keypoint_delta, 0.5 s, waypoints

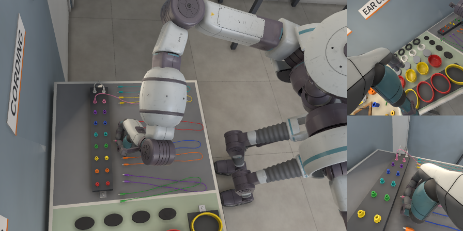R -3 1068 432, -42 91 -4, -9 0 100, 0, tips 24 48 133, 27 69 135, 9 54 86. L 377 815 -39, 0 100 0, 99 0 11, 119, tips 21 14 152, 30 -130 154, 6 -130 154. Base. Camera 1068, 17 87 46, 98 -19 0

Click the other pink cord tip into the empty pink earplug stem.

R490446506517506496513506495t501503499i501497498m500501496 L500500500500500500500500500 B500500500
